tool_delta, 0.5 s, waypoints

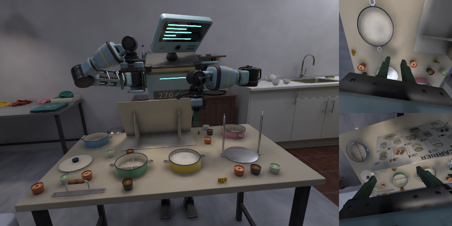R -192 123 931, -1 100 0, 100 1 7, 110. L 114 290 805, 0 100 0, 7 0 100, 30. Base. Camera 1287, -1 29 96, 100 5 0

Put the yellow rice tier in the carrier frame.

R500500500 L529468576501501554500 B500500500
